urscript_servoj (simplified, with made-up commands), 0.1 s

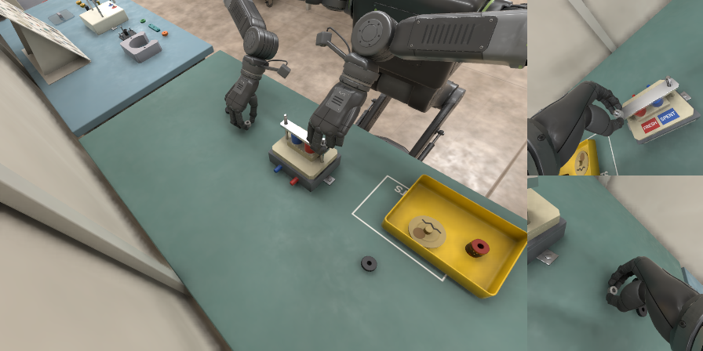R joints 118 60 -114 129 -126 67 -101, 475 -223 16, 0 -1 -100, 100 -1 0, 14, tips 15 31 124, 24 61 126, 7 60 126, -10 40 66, -21 39 60. L joints 134 29 -108 120 -102 74 -88, 470 57 129, 0 0 -100, -100 1 0, 13, tips 15 -32 124, 23 -61 125, 6 -59 125, -10 -43 56, -22 -42 51. Torso joints 177. Base. Camera 795 287 606, -31 -47 -83, -71 69 -13
right: servoj([2.0548, 1.0486, -1.9883, 2.2454, -2.1912, 1.1729, -1.7668])
right: rq_move(217)
right: set_thumb([0.015, 0.031, 0.124])
right: set_index([0.024, 0.061, 0.126])
right: set_middle([0.007, 0.060, 0.126])
right: set_ring([-0.010, 0.040, 0.066])
right: set_little([-0.021, 0.039, 0.060])
left: servoj([2.3444, 0.5049, -1.8861, 2.0871, -1.7816, 1.2926, -1.5305])
left: rq_move(221)
left: set_thumb([0.015, -0.032, 0.124])
left: set_index([0.023, -0.061, 0.125])
left: set_middle([0.006, -0.059, 0.125])
left: set_ring([-0.010, -0.043, 0.056])
left: set_little([-0.022, -0.042, 0.051])
set_torso([0.177])
set_base([0.000, 0.000, 0.0000])

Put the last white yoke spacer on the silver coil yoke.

right: rq_move(235)
right: set_thumb([0.015, 0.033, 0.124])
right: set_index([0.024, 0.056, 0.126])
right: set_middle([0.007, 0.057, 0.125])
right: set_ring([-0.010, 0.041, 0.066])
right: set_little([-0.021, 0.040, 0.059])
left: servoj([2.3665, 0.5195, -1.8662, 2.0692, -1.7448, 1.3046, -1.5719])
left: rq_move(200)
left: set_thumb([0.015, -0.026, 0.124])
left: set_index([0.023, -0.066, 0.125])
left: set_middle([0.006, -0.066, 0.125])
left: set_ring([-0.011, -0.042, 0.056])
left: set_little([-0.021, -0.041, 0.051])
